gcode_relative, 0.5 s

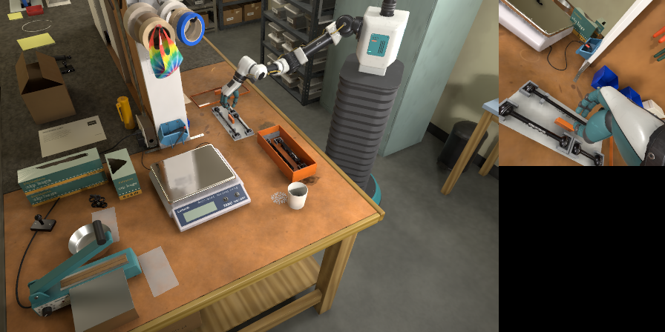R 508 -618 99, 0 0 -100, 78 -63 0, 16, tips 16 33 123, 24 63 125, 6 64 124, -10 40 65, -21 39 59. Base. Camera 1864 63 1120, -67 -28 -69, -39 92 0

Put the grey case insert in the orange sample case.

G91 G1 X0.3 Y1.0 Z-49.2 A0.0 B0.0 C0.0 S21.0
M100 (thumb) -1.2 -11.4 3.3
M100 (index) 0.5 3.7 1.4
M100 (middle) 0.0 4.2 1.2
M100 (ring) 0.0 0.0 3.2
M100 (little) 0.0 0.0 2.6
